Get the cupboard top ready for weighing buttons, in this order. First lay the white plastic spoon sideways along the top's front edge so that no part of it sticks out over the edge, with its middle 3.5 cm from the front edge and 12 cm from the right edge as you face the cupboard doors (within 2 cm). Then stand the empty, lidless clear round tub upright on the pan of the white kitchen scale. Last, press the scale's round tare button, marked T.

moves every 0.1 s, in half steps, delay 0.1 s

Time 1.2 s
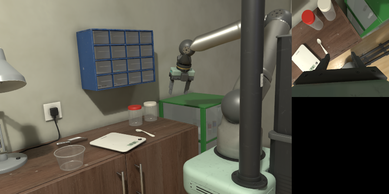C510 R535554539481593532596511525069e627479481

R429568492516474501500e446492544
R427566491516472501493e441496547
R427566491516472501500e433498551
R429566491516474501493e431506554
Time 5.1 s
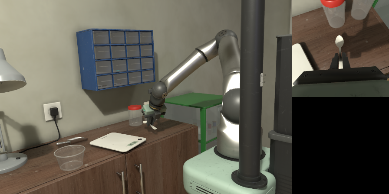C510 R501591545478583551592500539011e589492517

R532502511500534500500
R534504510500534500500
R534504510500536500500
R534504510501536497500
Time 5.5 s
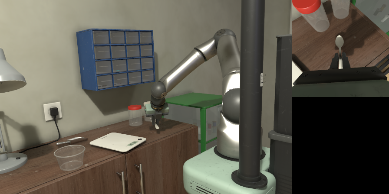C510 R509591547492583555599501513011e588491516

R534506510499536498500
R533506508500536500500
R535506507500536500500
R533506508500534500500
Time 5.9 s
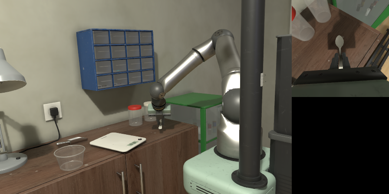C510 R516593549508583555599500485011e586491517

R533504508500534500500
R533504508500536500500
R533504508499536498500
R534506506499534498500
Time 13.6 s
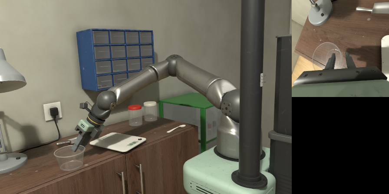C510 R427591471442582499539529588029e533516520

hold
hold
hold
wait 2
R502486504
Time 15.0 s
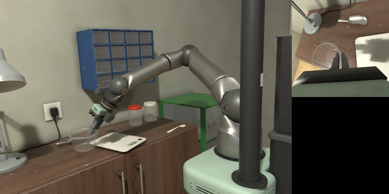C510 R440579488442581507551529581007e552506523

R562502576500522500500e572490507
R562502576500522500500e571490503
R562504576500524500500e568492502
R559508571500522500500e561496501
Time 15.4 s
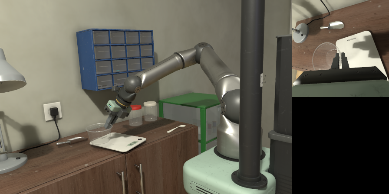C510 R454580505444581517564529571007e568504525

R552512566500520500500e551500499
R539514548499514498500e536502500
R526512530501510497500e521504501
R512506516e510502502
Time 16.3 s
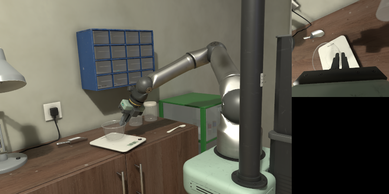C510 R467583521448582526575529559007e581504525

R500514500
R500516500
R500514500
R500510500
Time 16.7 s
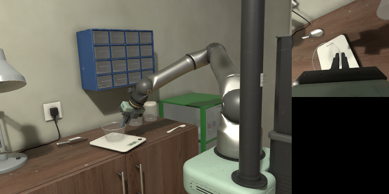C510 R467585521448582526575529559007e580505526

hold
hold
hold
R501500502500500500521
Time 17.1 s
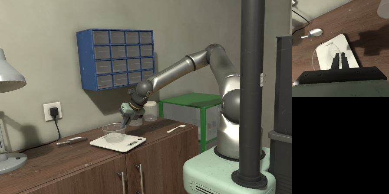C510 R467587521448582526575529559007e580506526

hold
R500500500
hold
hold
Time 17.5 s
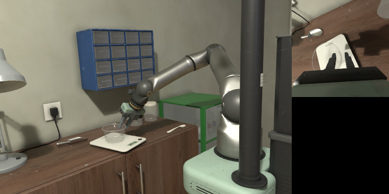C510 R467587521448582526575529559028e580506527

hold
R504482500
R513462498500500500496
R529446490502502499500
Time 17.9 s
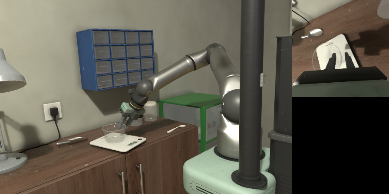C510 R468585521448582526575529559028e580505526

R543442479505504493486
R559470457511510486500
R569512441514514480497e486446462
R568544444517516476500e457464476
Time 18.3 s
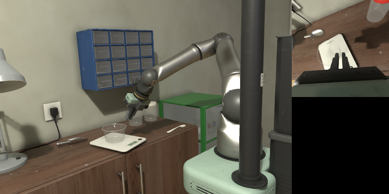C510 R477575516454583532579522557009e586493518

R558560454515514477495
R540552467512510483500
R526538481508508489500
R513520489504504494500
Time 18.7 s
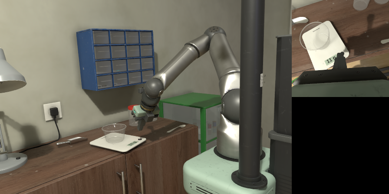C510 R489586506470584545586503550000e575488515

R503506496
hold
hold
R495508507
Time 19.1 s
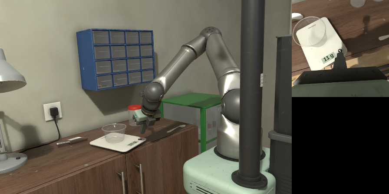C510 R491588505474584547587500549000e572488515

R490516516
R486522522
R487526524
R490524521
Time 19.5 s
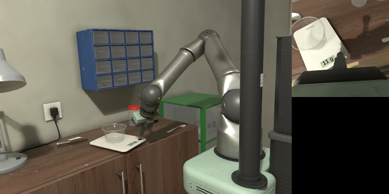C510 R489592508473584547587500549000e570491517

R493518512
R498512505
R499510503
R500508500
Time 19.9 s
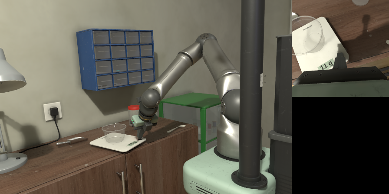C510 R488596511473584547587500549000e569494519

R500506500
R500504500
R500506500
hold
hold
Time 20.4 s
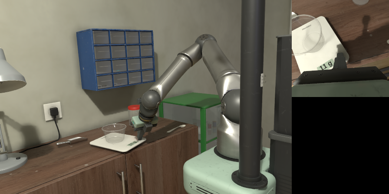C510 R488597511473584547587500549000e568495520

R501490497
R504472494500500500513
R507456488
R508448485500500500528
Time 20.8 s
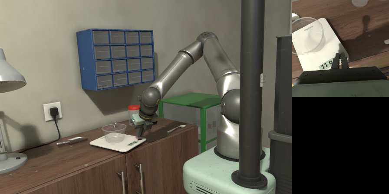C510 R488592510473584547587500549013e569493518

R511446481e526464472
R511448481499500498520e527466473
R511450481e526468472
R509448482500500500522e528470471
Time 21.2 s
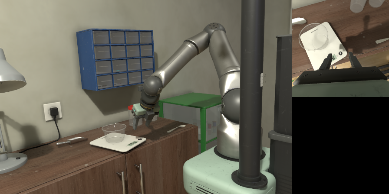C510 R490581506474584547587500549054e575485512

R508448485e531474472
R509448487500500500520e530478474
R509448487e531480476
R506448486500500500514e528484480
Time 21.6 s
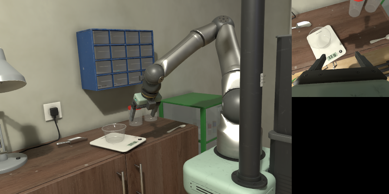C510 R493569502474584547587500549096e582479506

R505456488e523490484
R505466491e519494489
R503480496e511498495
hold
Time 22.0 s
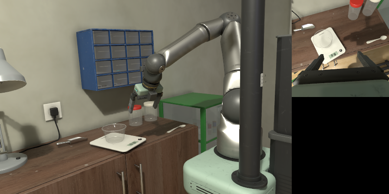C510 R494560500474584547587500549110e587476502

hold
hold
hold
hold
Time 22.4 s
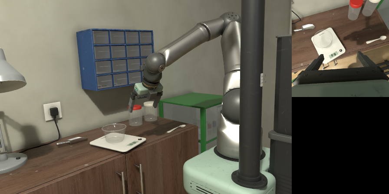C510 R494560500474584547587500549110e588476502

hold
hold
hold
hold
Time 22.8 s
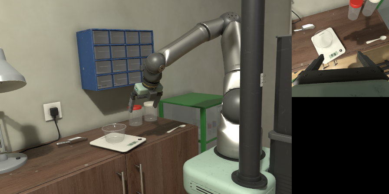C510 R494560500474584547587500549110e588476502

done
